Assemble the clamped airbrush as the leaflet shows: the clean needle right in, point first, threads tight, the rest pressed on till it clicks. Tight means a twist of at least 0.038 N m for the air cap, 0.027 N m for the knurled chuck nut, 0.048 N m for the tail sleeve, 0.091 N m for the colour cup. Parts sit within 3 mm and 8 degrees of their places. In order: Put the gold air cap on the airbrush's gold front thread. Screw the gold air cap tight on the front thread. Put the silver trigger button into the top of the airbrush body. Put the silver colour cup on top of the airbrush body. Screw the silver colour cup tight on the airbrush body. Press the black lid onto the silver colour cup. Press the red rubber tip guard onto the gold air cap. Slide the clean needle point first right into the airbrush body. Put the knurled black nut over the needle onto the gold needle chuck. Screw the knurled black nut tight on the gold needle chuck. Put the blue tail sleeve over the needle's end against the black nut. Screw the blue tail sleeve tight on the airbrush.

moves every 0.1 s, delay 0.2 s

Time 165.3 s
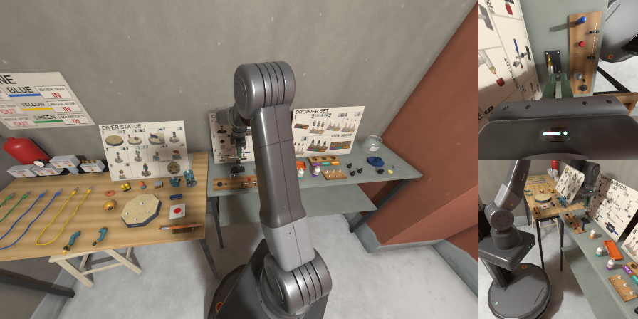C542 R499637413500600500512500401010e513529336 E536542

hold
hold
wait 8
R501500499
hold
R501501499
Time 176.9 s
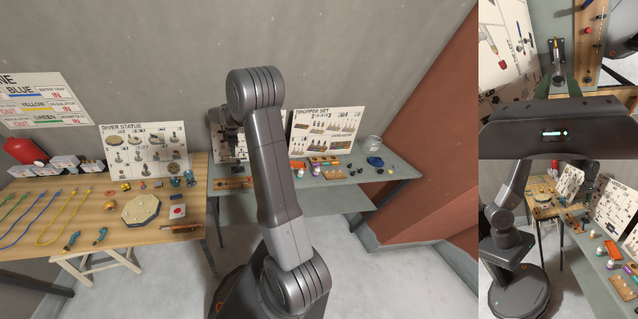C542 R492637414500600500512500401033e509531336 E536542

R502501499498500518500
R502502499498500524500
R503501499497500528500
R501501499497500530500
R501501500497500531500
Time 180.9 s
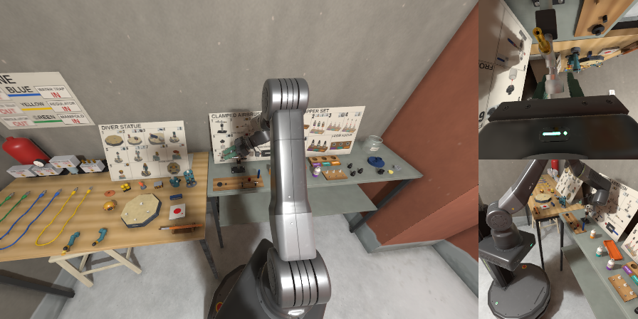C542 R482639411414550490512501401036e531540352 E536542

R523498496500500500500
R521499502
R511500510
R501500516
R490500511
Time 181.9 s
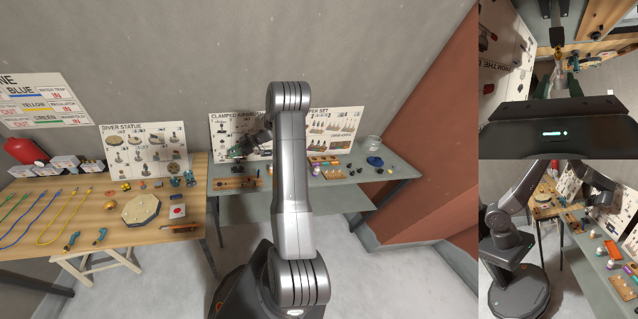C542 R484639414414550488513500401036e531542355 E536542

R487499493
R498499486
R510499488
R518498495
R523499496
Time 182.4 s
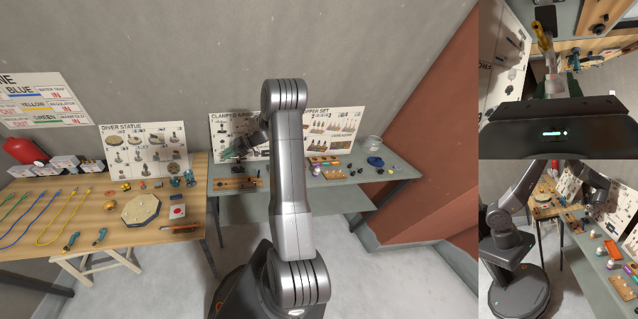C542 R480639411414550490512501401036e529540352 E536542

R525498497
R525499497
R525498497500501500506
R515495500
R502493503
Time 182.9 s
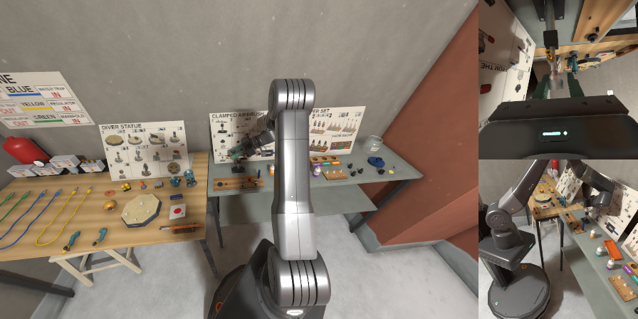C542 R491639412414550490512501401037e535540352 E536542

R496492502
R495493500500499500467
R497496499
hold
hold
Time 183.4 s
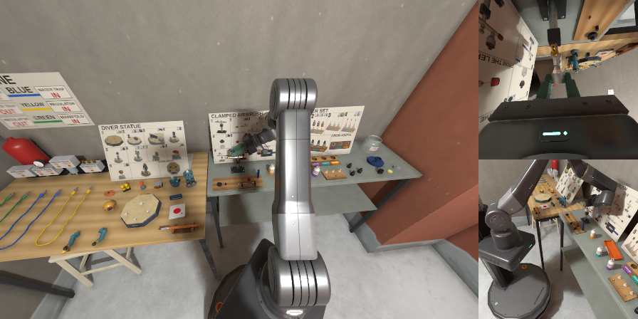C542 R490636413414550490512500401026e534540352 E536542

R498497498500500501500
R498497498500503501500
R498497499500508501500
R497497499500514501500
R498497500500518501500
R498497500500520501500
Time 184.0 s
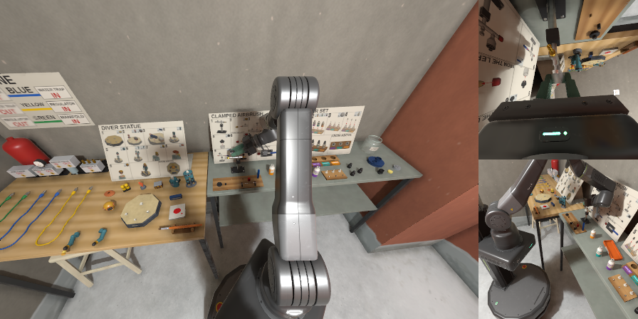C542 R490637413414550499501500400026e534537350 E536542

R499497500500520500500
R500497500500516500500
R501497499500511501500
R501497499
hold
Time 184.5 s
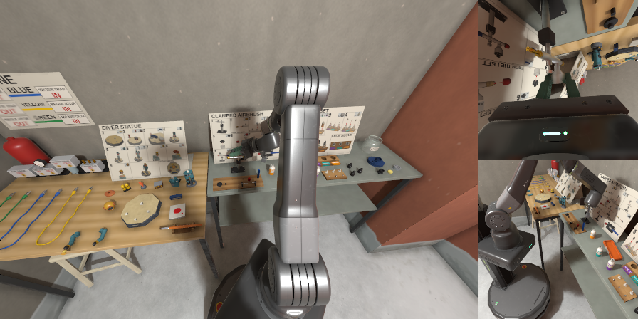C542 R489636414417550526471500404027e535531343 E536542

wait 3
R501496498
R502495497
hold
hold
R502495498501500500515
R502495498501500500507
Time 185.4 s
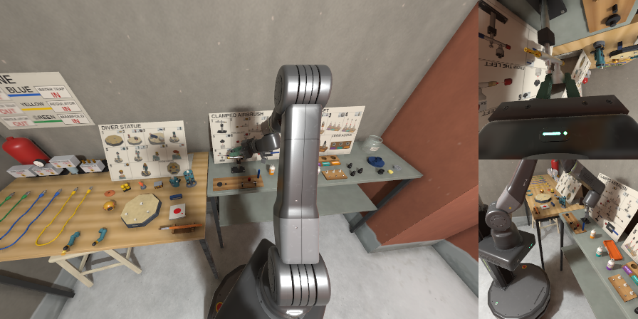C542 R489636414418550527469501405026e535531342 E536542

hold
hold
hold
hold
hold
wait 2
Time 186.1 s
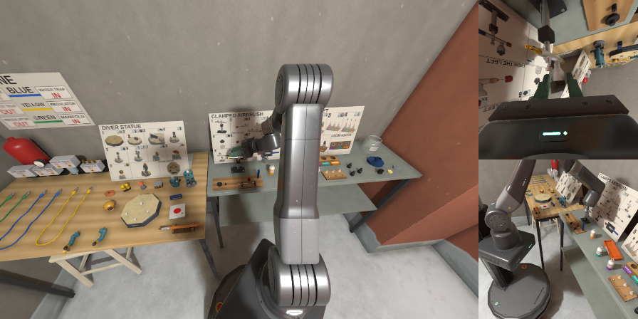C542 R490635414418550527469501405033e535530342 E536542

hold
hold
R499501498
hold
R499500499
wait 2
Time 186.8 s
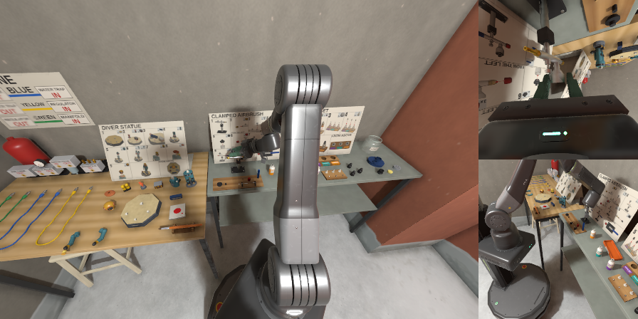C542 R489636414418550527470501405033e535531342 E536542

R501498499
R503495498
R506490497
R510482495
R512476493500500500487
R511476488499500496500
R507481483497500492500
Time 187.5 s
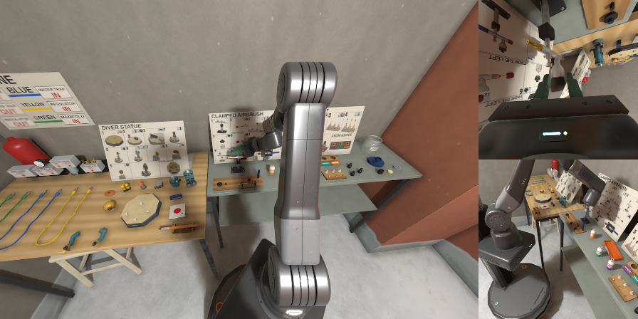C542 R493630413418550527469501405033e537527337 E536542

R498492476495499487500
R491504470494498481500
R484514467493498477500
R481522466493498474500
R479529470492498473500
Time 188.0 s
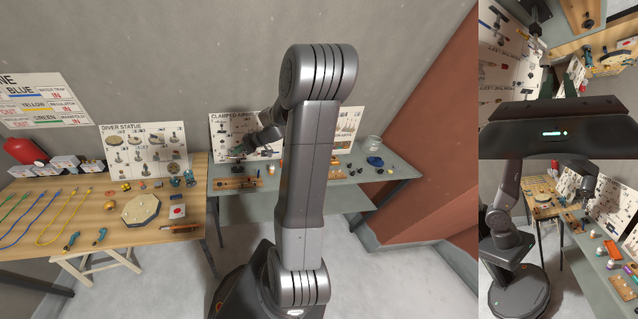C542 R492627401432570521471500404020e529518321 E536542

R478532475492498473500
R478537481493498473500
R479540486493498474500
R481537490494498477500
R485531493495499482500
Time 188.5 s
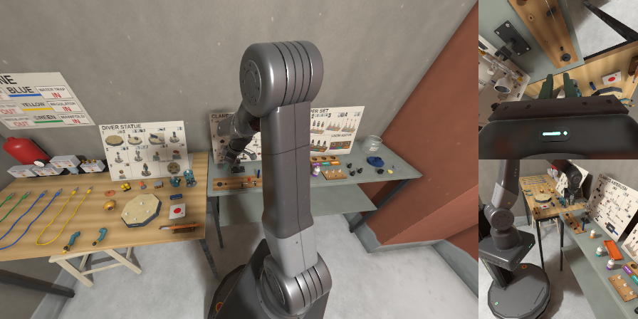C542 R481644388474596507476501403020e510522322 E536542

R491521494497499488500
R496513496498499493500
R498505498499500497500
hold
hold
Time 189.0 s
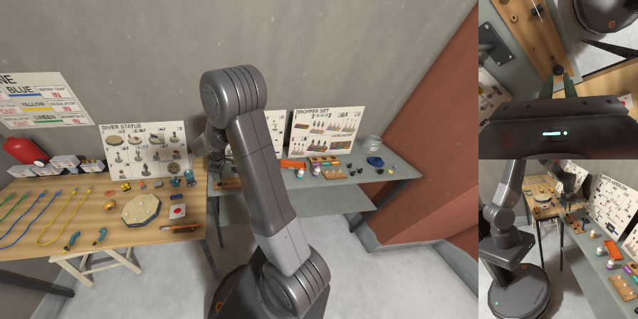C542 R475657385500600500478500402020e497529328 E536542

hold
hold
R501500500
hold
R501500500
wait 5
R501502499
R501505499
R501508499
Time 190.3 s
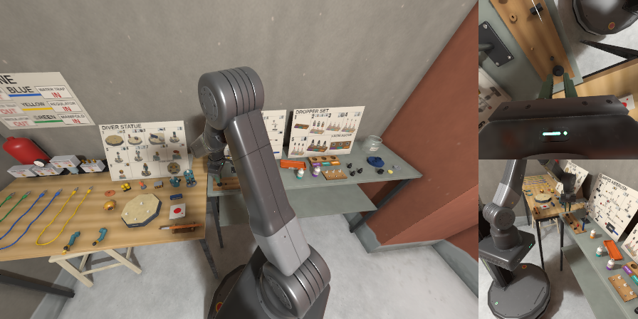C542 R475658385500600500478500403020e497530328 E536542

R501511499
R501512499
R501511500
R501507500
R500504499
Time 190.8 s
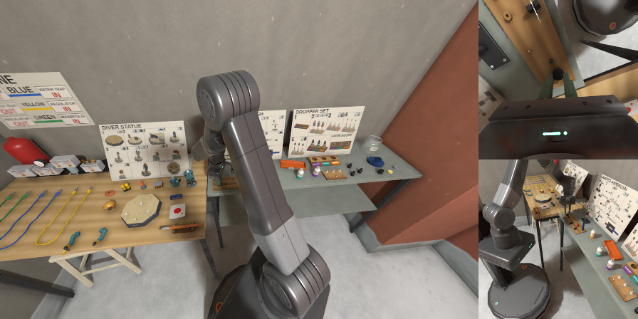C542 R475663385500600500478500403020e495533331 E536542

R500501499
hold
R501499500500500500480
hold
hold
hold
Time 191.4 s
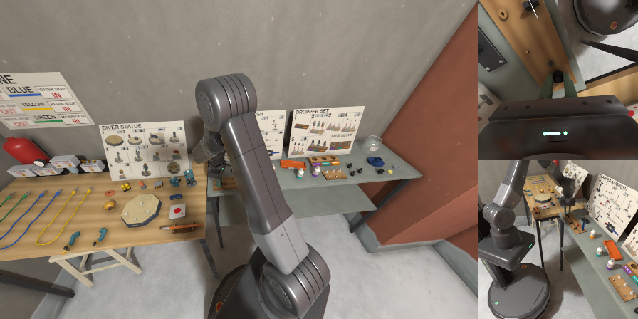C542 R475665385500600500478500403020e495533332 E536542

hold
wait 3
R500496499
R501491499
R502483501
R503476504
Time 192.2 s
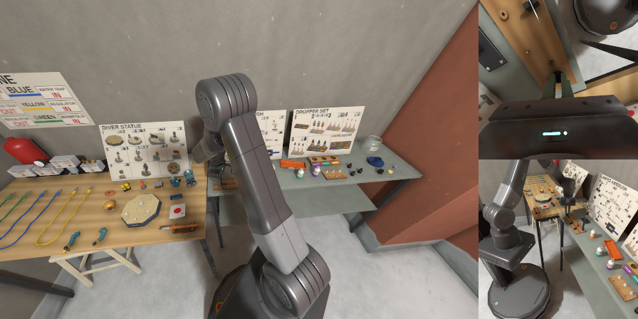C542 R475664385500600500478500403011e495532331 E536542

R506468509
R509462513
R512457518
R514455522
R516459525
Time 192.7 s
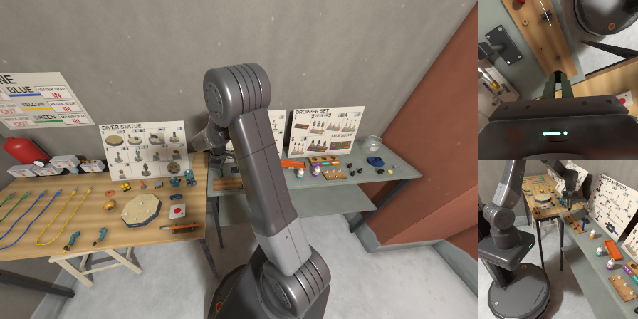C542 R478648390500600500478500403011e503526325 E536542

R518465528
R520476531
R521485532
R518494528
R514499521
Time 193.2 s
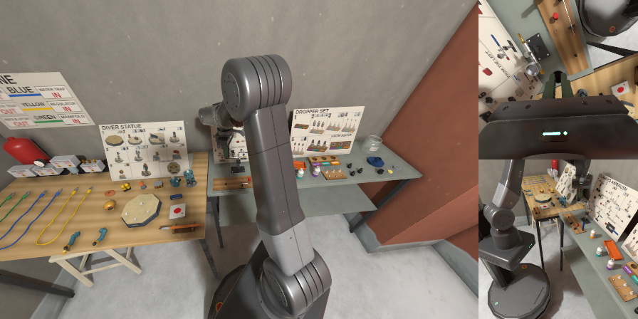C542 R487629405500600500478500403011e510526329 E536542

R508502512
R503502505
R501501501
hold
hold
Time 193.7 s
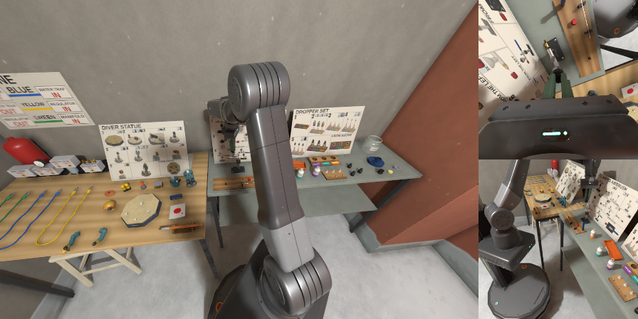C542 R492629414500600500478500403011e510528334 E536542

hold
hold
R500499498
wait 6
R501500499
hold
R500501499
R500502499
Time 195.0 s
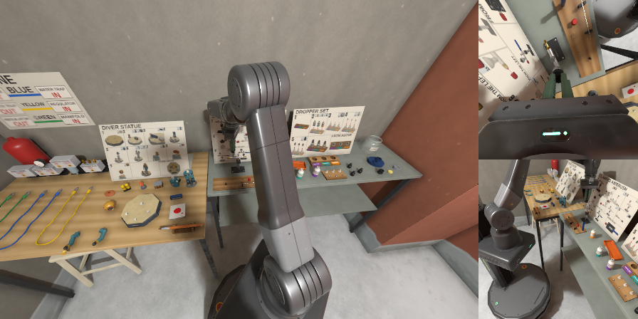C542 R492629414500600500478500403011e510528333 E536542

R500503499
R501504500
R501505499
R500506499
R500505499
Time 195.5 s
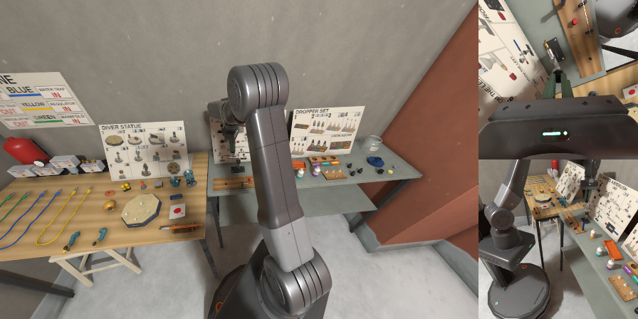C542 R492632414500600500478500403011e510529334 E536542

R500507499
R500508499
R500508499
hold
hold
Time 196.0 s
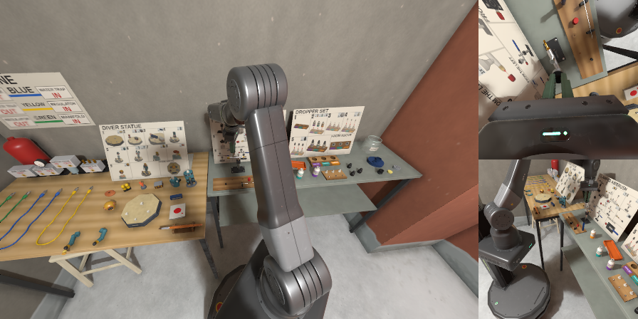C542 R491633414500600500477500403011e510529335 E536542

R501503499
R501499499
R501498499
hold
hold
R500498499500500500515
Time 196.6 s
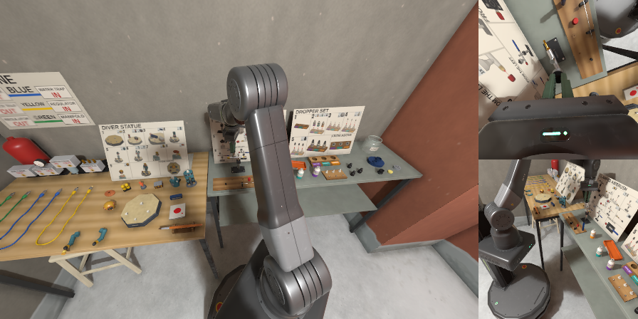C542 R492632414500600500478500403011e510529334 E536542

R500498499500500500509
hold
hold
hold
hold
hold
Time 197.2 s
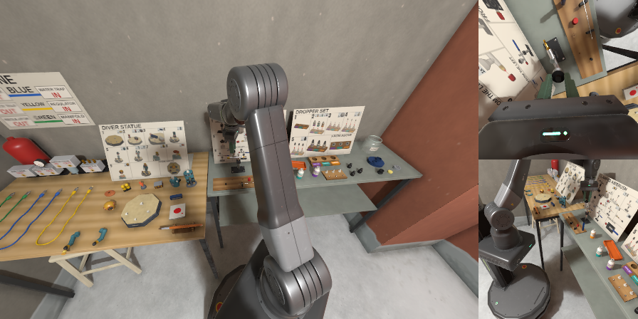C542 R492632414500600500478500403020e510529334 E536542

R501499499
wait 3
R500496499
R501492499
R502488498501500502500
R504487495502500504505
R509491491503502508500
